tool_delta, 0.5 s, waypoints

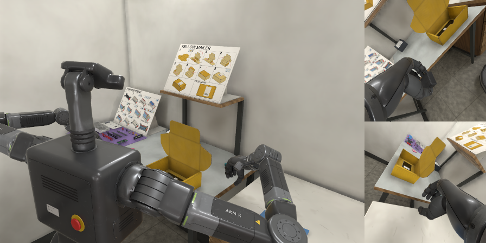R 204 578 916, -11 97 21, -46 -24 86, 30, tips 15 25 124, 21 69 126, 4 69 126, -12 69 121, -27 72 109. L -429 566 1130, 0 100 0, -87 0 -50, 39, tips 15 -19 124, 21 -72 125, 5 -73 125, -13 -69 122, -28 -69 109. Base. Camera 720, 0 34 94, 100 0 0

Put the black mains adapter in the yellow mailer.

R499500501500500500499t500500500m500499500r500500500l500500500 L593349476496473485485t500483497i500510498m499506498r500502499l500500500
